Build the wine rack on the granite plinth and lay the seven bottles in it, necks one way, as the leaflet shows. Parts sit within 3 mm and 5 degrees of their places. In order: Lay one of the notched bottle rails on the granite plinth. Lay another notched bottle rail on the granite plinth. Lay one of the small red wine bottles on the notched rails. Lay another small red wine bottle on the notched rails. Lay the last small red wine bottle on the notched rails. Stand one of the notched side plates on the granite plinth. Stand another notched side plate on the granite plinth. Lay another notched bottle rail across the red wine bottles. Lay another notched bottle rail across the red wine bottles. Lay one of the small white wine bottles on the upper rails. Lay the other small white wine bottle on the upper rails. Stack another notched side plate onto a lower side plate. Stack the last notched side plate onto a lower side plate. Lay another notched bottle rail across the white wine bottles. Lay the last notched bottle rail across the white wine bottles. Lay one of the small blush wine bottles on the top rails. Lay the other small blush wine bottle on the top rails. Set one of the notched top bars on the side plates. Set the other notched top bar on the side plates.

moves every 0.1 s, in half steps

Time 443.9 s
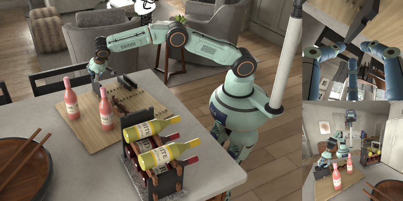C537 R421700575471587540419500441031t500477647i521512646m480512646e525634556

hold
hold
hold
R499522503
R499544503501502502500
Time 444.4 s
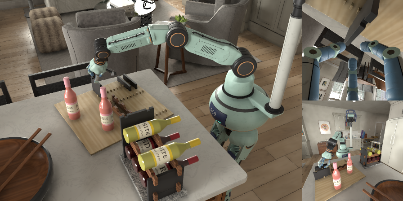C537 R421703575471587541419500441031t500477647i521512646m480512646e525635556

R497558502
R498558501
R500548500
R500536500
R500520500
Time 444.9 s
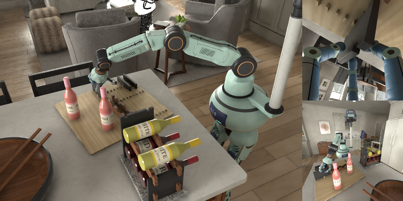C537 R421716575471586541419500442031t500477647i521512646m480512646e523639556

R500506500
hold
hold
R500500500t500506500i495497500m504497500
Rt500511500i490494500m510494500
Rt500505500i496498500m503498500
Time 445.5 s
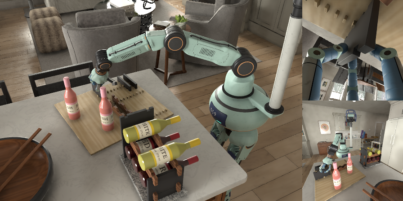C537 R421716575470586541419500442019t500483647i515509647m484509647e523639556

Rt500509496i488493494m512494494
Rt500519488i477486483m523486483
Rt500529480i468481472m533480472
R500496500t500530480i475481477m525481477
R500476500t500530480i474482476m521481480
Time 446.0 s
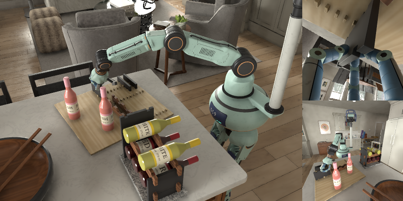C537 R421716575471586541419500442006t500485645i506507642m495507641e523639556

R502452499t500528481m524481477
R505430494
R511422485
R526418467499498498500
R541420450499496498500
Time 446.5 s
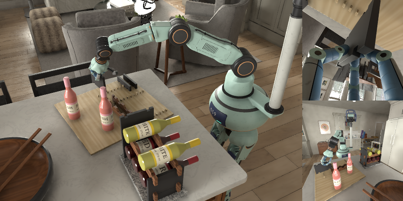C537 R425696570470587540419500441006t500485645i505507642m495507641e528630555

R552426438499494498500
R557440431501494497500
R561448426501494497500
R563454422499494498500
R565458421498494497500
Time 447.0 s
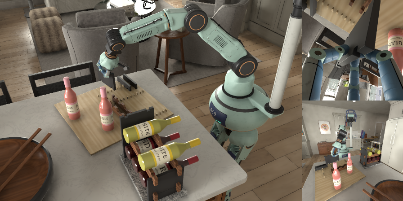C537 R441681550468587538423500436006t500485645i505507642m495507641e542612547

R564460420499492496500
R561460419499490496500
R559462416498488497500
R556462415498486497500
R553460415497482495500
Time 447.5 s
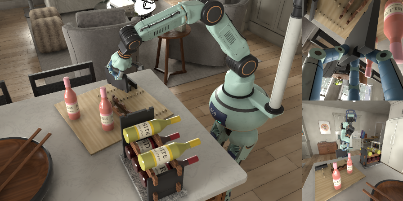C537 R456671530467588534430501429006t500485645i505507642m495507641e556601541

R552460413497480495500
R551462412498478494500
R548462411498476494500
R545460411498474497500
R544462409498470497500
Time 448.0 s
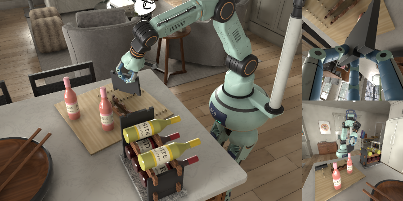C537 R471660503463590524450502414006t500485645i505507642m495507641e566597537

R541462408498468497500
R539462408498468497500
R539464408498466497500
R539466405497466499500
R539470405498466501500
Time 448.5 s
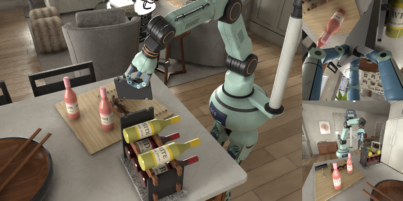C537 R481651480460591512476502403006t500485645i505507642m495507641e571596531

R541474404498466501500
R542478403498466501500
R542484403498468501500
R542492403498468504500
R544500402499470506500
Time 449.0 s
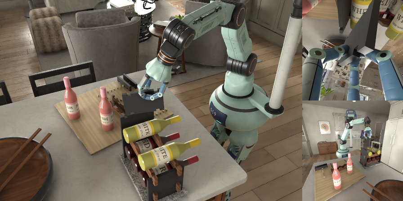C537 R494646450456590497510501400005t500485645i505507642m495507641e574599522

R544508402499472506500
R543518404499474503500
R545528406499476503500
R543534407499478506500
R542540410499478506500
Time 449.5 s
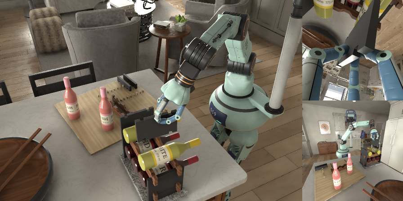C537 R506652424454588487532502405005t500485645i505507642m495507641e576606510

R541544418499480506500
R533546431498484504500
R523542452499488503500
R513538474
R505520489
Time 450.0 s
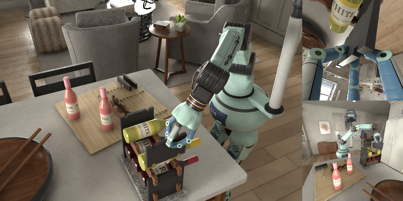C537 R513663411454587482541503409005t500485645i505507642m495507641e578612501

R502506499
hold
hold
R499522503493500500500
R499544506490500500500
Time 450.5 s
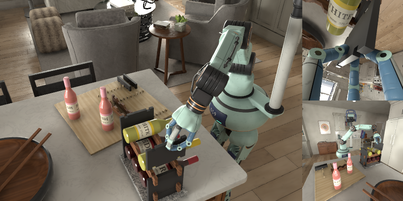C537 R513666411454586480541501409005t500485645i505507642m495507641e578611503

R499548506493500500500
R501540502
R500522500
R500506500
R501500502
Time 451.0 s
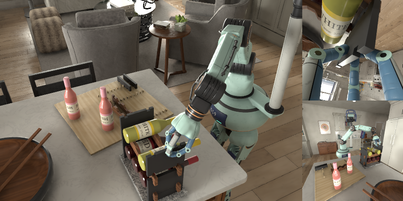C537 R512674411453586477541498409005t500485645i505507642m495507641e578610504

hold
R500500500499500498500
hold
R499498503498502497500
R499498503
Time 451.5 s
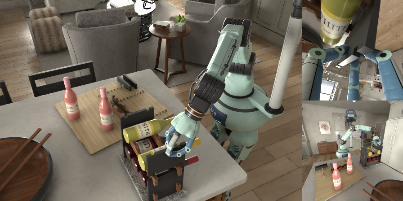C537 R513674411455586477541497409005t500485645i505507642m495507641e578610504

R499500503
R500504500
R500508500
R500510500
R500510500
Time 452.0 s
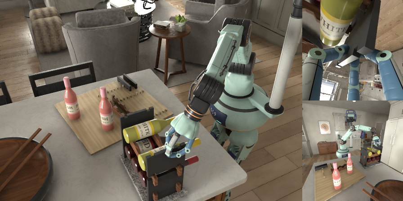C537 R512675412455586477541496409005t500485645i505507642m495507641e577610504

R500498500
hold
hold
hold
hold
R500500500
